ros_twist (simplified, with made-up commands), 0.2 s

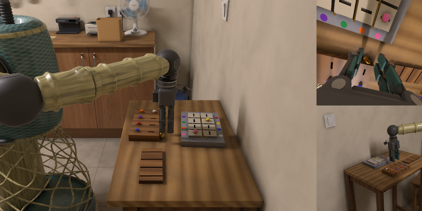R 729 -36 57, 2 -6 -100, 29 -95 6, 40. Camera 1008 -863 571, -31 84 -45, 94 35 0

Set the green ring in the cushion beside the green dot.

twist: {linear: {x: -0.008, y: 0.031, z: 0.010}, angular: {x: -0.58, y: -0.15, z: 0.00}}
gripper: {position: 0.040}
